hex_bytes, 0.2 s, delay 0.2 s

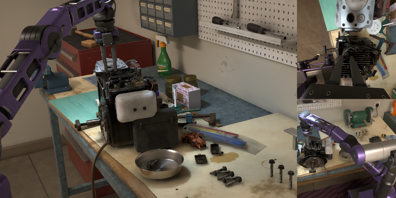R -161 400 1530, 2 100 7, 98 -4 20, 21. Camera 663, -2 32 95, 100 7 0

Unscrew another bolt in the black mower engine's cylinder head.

80080080F804807493FF9
